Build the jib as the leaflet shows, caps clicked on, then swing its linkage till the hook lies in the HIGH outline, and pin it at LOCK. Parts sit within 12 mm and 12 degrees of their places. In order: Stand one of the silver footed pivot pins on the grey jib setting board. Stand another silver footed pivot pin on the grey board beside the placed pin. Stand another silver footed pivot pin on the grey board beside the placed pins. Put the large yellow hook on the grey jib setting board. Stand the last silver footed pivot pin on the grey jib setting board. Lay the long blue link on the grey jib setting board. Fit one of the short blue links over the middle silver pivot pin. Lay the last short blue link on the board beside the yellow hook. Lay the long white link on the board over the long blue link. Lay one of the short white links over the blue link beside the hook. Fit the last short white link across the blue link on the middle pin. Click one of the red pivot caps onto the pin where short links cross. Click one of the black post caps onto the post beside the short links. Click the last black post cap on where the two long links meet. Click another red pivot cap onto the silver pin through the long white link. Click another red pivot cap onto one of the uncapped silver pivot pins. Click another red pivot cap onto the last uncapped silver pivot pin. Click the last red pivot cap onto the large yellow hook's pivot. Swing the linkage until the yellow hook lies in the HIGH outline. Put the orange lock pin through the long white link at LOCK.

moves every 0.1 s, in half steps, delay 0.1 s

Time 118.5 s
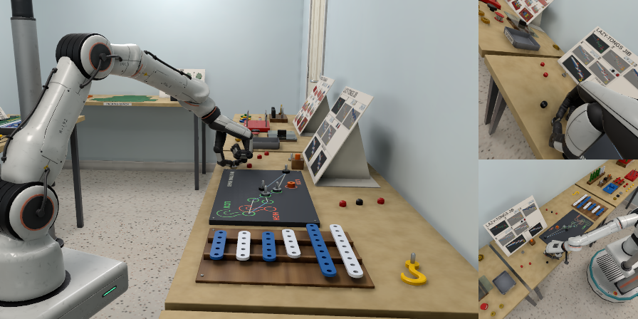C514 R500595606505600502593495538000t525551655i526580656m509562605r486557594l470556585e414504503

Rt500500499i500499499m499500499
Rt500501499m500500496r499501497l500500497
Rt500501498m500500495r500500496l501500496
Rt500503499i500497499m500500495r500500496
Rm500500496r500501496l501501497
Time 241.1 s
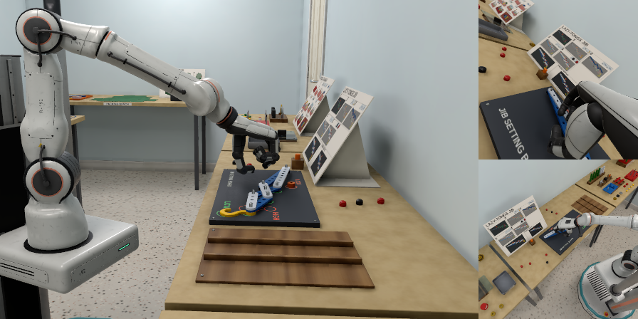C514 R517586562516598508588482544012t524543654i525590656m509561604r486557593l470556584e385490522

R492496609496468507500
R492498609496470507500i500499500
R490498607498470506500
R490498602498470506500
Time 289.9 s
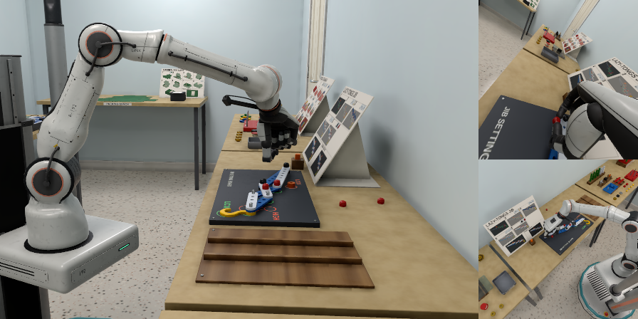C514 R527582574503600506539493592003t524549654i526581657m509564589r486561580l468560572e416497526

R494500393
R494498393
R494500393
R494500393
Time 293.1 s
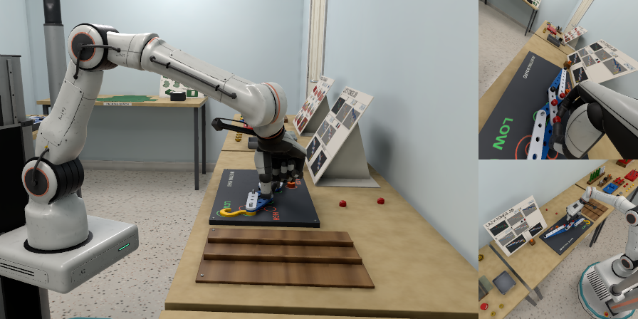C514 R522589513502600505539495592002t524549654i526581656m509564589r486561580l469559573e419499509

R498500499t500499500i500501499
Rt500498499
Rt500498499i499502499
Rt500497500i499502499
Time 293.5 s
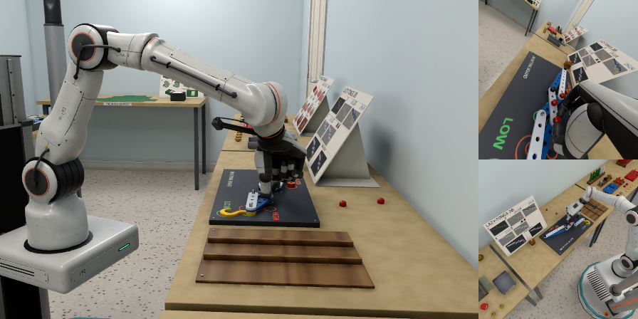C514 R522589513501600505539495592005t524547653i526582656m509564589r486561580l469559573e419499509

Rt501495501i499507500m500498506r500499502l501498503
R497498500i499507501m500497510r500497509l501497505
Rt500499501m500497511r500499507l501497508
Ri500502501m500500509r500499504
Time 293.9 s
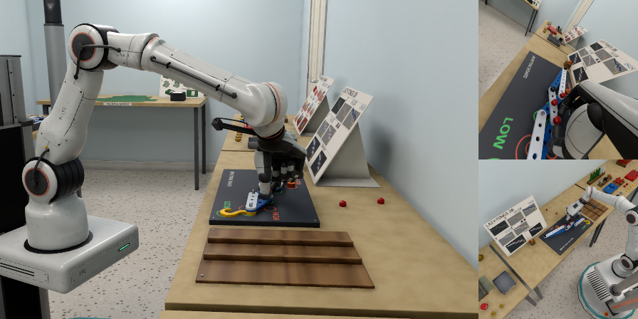C514 R522590513502600505539495592012t524542654i525589655m509562594r486559583l469557575e419499509

Rm500501506r500500503l500500504
Ri500500501m500500503l500500503
Rm500500502r500500503
Rm500500502r500500503l501500502
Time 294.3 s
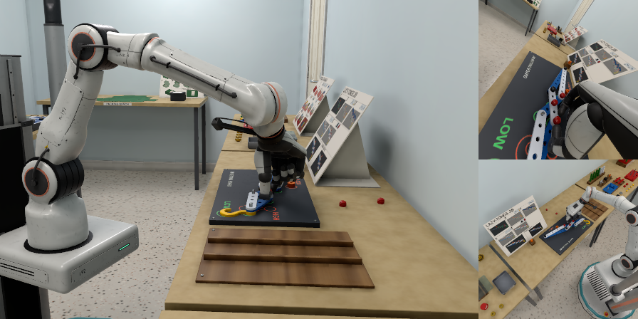C514 R522589513502600505539495592012t524543654i525590656m509561604r486558590l469556582e419499509

Rr500500503l501500502
hold
Ri499500501r500499502
R497500500
Ri499501501
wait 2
R517500499500506500500
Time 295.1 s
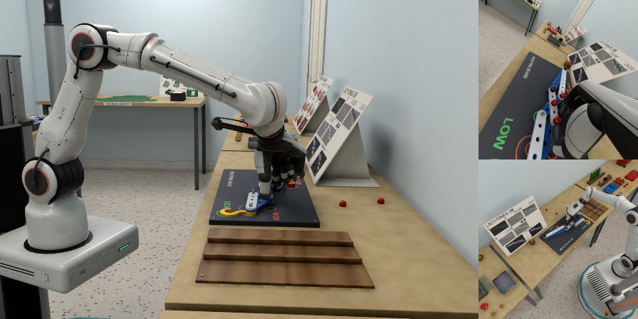C514 R522589513502600505539495592012t524543654i525590657m509562605r486557594l470556585e418499509

R540500500500514500500
R562500498498524499500
R578498498500530497500i500500499
R586496497500532497500
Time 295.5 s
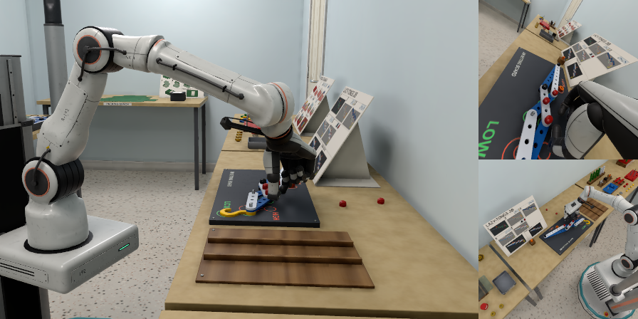C514 R530590513501600505548495587012t524543654i524591657m509562606r486557594l470556585e422501509

R588498496500534497500i500499499
R590496495498534496500
R589496497498534496500
R588496498500534494500
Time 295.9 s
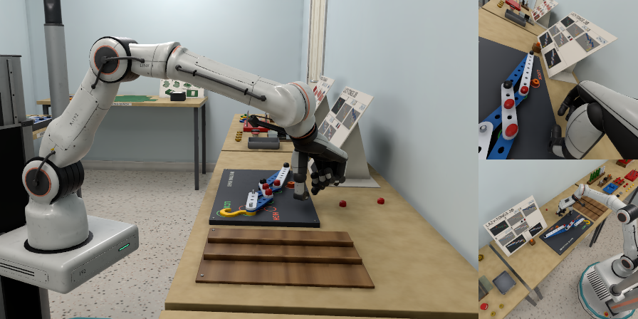C514 R549590512501600504568496573012t524543654i525591656m509562606r486557594l470556585e432506508

R581496498500530494500
R562494498500524494500
R544494498500518494500
R523496501
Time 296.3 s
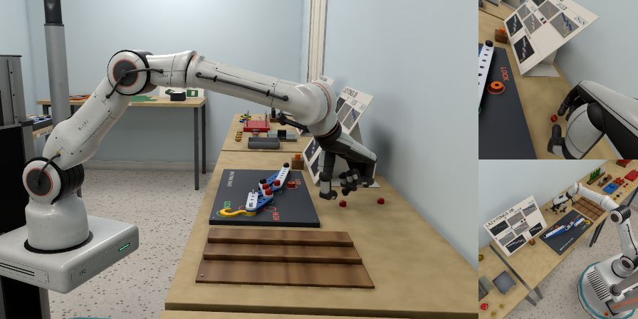C514 R566590511502600504582496557012t524543654i525590656m509562606r486557594l470556585e440513508

R507496501
hold
hold
hold
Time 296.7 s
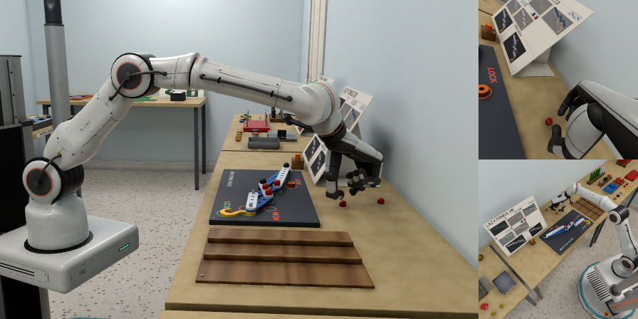C514 R570590511504600503584495553012t524543654i525590656m509562606r486557594l470556585e442514509

hold
hold
R497496500
hold
R497496497
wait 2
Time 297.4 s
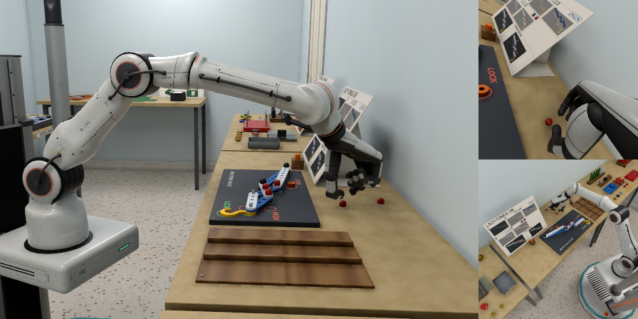C514 R570590511504600503584495553012t524543654i525590656m509562606r486557594l470556585e441514509

R495508509
R494520516
R496524515
R496520507
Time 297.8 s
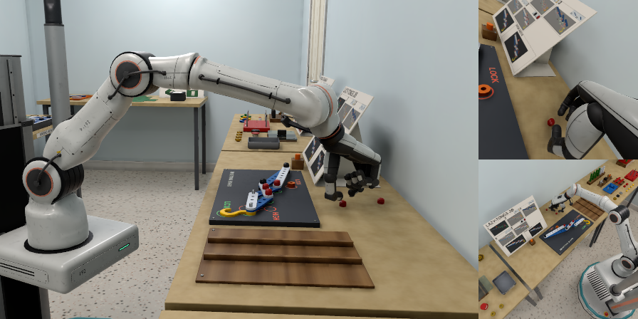C514 R569592513504600503584495554012t524543654i525590656m509562606r486557594l470556585e441513509

R496518502
R497516500
R497508500
R497502500
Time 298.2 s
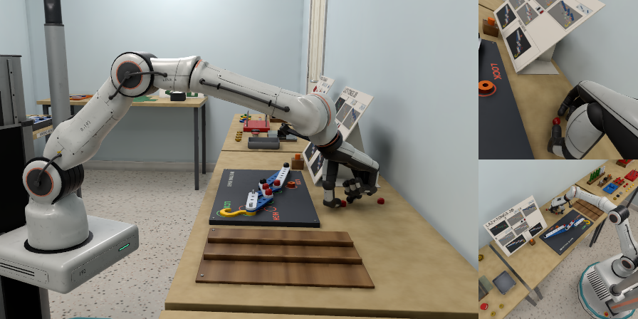C514 R569596514504600503584495553012t524543654i525590656m509562606r486557594l470556585e441514510

hold
Rt500502500i500497500
Rt501504500i501495500
hold
Rt500503500i500495500
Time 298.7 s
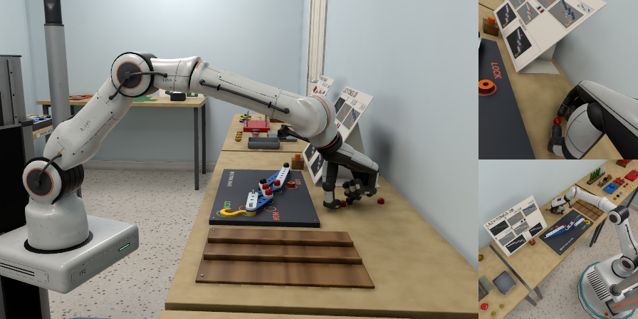C514 R569597514504600503584495553009t524545654i525588657m509562606r486557594l470556585e441514510

Rt500502500i500495500
Rt500502500i501495500
Rt500498501i500499500
Rt500501499i500498498m500500498r500500499l500500499
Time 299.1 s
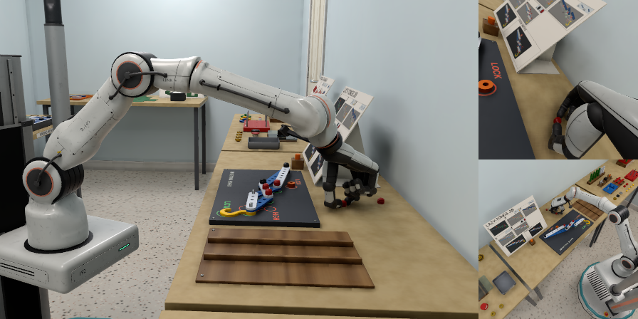C514 R569597514504600503584495553004t524547654i525583657m509562606r486557594l470556585e441514510

Rt501505498i501495497m500499495r500500496l500500496
Rt501507497i501493497l501500496
Rm500500495r500500496l501501496
Rt501508497i501493497m500500495r500500496l501501496
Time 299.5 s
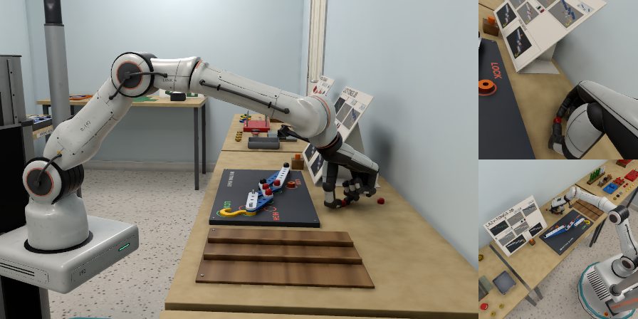C514 R569597514504600503584495553002t525548654i526582656m509561601r486557590l470556581e441514510

Rr500500496
Rm500500496r499501496l500501497
Ri501493497m500500496r499501496l500501497
R498494499
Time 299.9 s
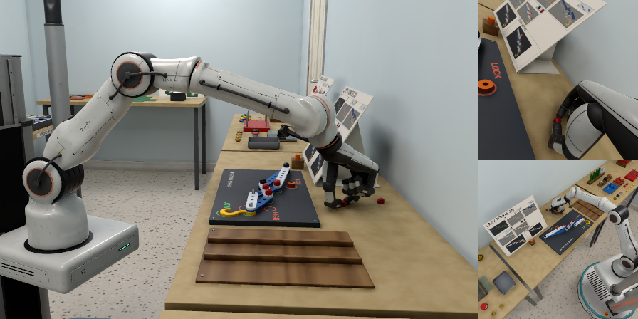C514 R569597514504600503584495553002t525548654i526582656m509561597r486557586l470557578e441514510

R498474499m500500496r500501496l500501497
R493450499
R473430498m500501497l500501498
R447430497500502500500m500502498r500502498l500501498
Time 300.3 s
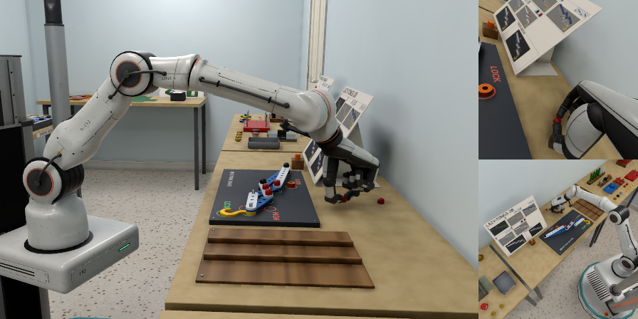C514 R569592514504600503584494553002t525549654i526582656m509561591r486558581l469559574e440513510

R417452495500508500500
R400480494499512502500
R395496494500510503500
R393498496500508503500
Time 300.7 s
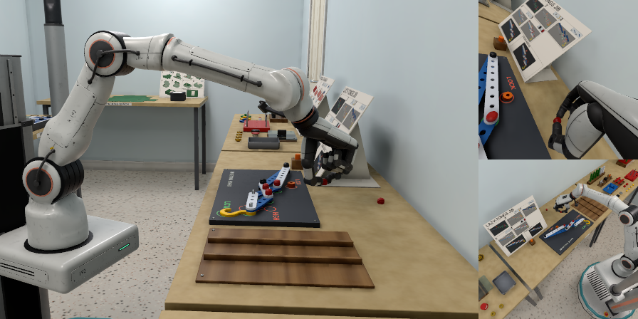C514 R553582513506600503587494549003t525549654i526582656m509563589r486560580l469560572e424501512

R392500495500508503500
R392500495500508503500
R392500495500508503500
R400498497499508504500
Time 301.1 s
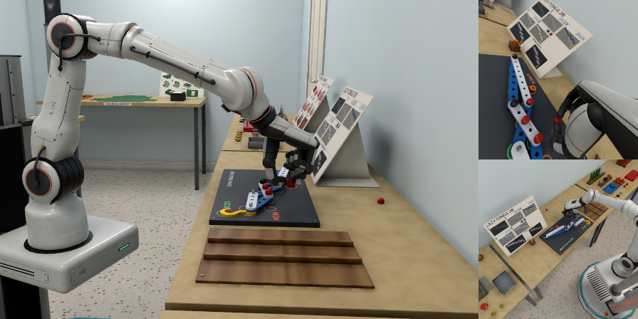C514 R530582512506600503590493542003t525549654i526582656m509563589r486560579l469560572e402492516

R419500497499506504500
R443500496499504504500
R470500498
R490500499500500503500
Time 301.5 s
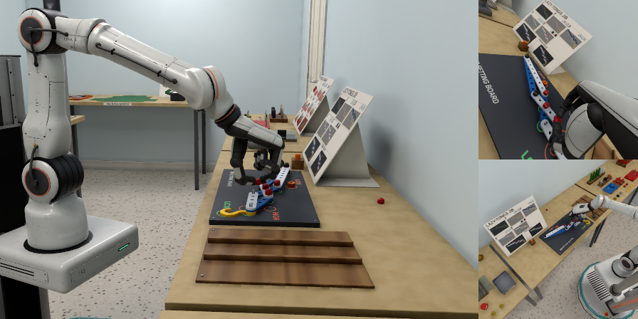C514 R513582512506600502592493538003t525549654i526582656m509563589r486560579l469560572e385490520

hold
hold
hold
hold
